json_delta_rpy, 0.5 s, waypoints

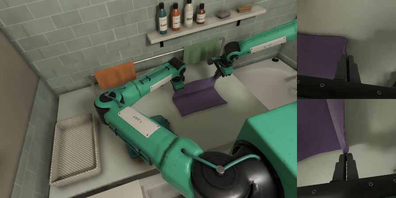R 650 -155 110, 27 7 -96, 96 -2 27, 4. L 651 106 113, 25 -7 -97, 97 1 25, 3. Base. Camera 4 368 820, 66 -10 -74, -29 -95 -13

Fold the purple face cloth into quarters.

{"right": {"position": {"x": -18.8, "y": -0.4, "z": -17.5}, "rotation": {"roll": -0.1, "pitch": -4.3, "yaw": -0.6}, "grip": 0.00}, "left": {"position": {"x": -17.8, "y": 0.4, "z": -17.6}, "rotation": {"roll": 0.0, "pitch": -4.6, "yaw": 0.5}, "grip": 0.01}, "base": {"forward": 0.0, "left": 0.1, "turn_left": 0.0}}
